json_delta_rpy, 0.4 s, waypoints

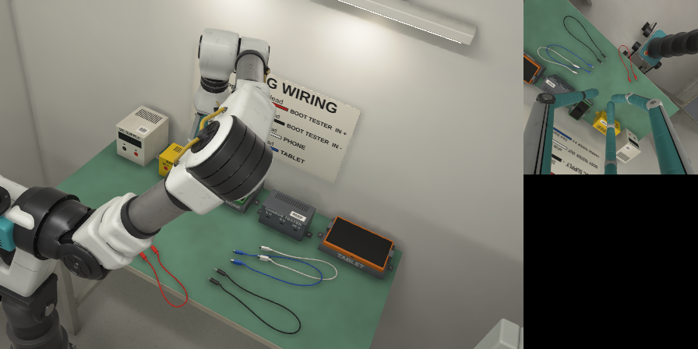R 385 -262 447, 4 2 -100, -13 99 1, 18, tips 0 -31 199, 6 4 200, -6 4 200. Base. Camera -438 -610 1233, 71 18 -68, 37 -91 16

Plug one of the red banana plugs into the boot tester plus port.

{"arm": {"position": {"x": -20.6, "y": -108.2, "z": -67.1}, "rotation": {"roll": -0.8, "pitch": -4.4, "yaw": 30.4}, "thumb": {"thumb_x": 0.0, "thumb_y": -0.5, "thumb_z": 0.5}, "index": {"index_x": -0.2, "index_y": -0.1, "index_z": 0.0}, "middle": {"middle_x": 0.2, "middle_y": -0.1, "middle_z": 0.0}}, "base": {"forward": 0.0, "left": 0.1, "turn_left": 0.0}}
